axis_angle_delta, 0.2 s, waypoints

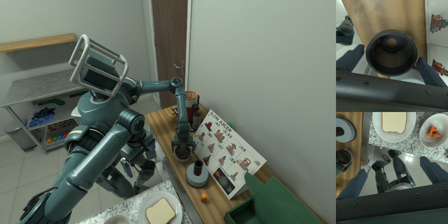R 299 -258 405, 0 -1 -100, -45 -89 0, 110. L 425 50 84, -1 0 -100, 99 13 -1, 110. Base. Camera 476 -579 939, -16 75 -65, 98 18 -4

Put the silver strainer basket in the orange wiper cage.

right position: 0.0 0.0 0.0
left gripper: 9.3
base: 0.0 0.0 0.0
